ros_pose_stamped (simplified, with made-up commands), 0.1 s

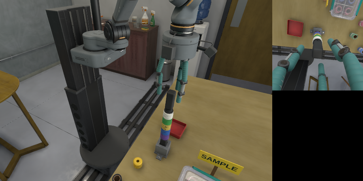R 571 -218 336, 0 -1 -100, 75 -66 1, 71. Camera 675 -680 654, -39 73 -57, 88 47 0
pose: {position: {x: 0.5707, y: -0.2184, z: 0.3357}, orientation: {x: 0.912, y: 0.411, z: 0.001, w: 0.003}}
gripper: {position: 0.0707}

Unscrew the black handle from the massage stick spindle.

pose: {position: {x: 0.5707, y: -0.2184, z: 0.3077}, orientation: {x: 0.982, y: 0.191, z: 0.004, w: 0.003}}
gripper: {position: 0.0640}
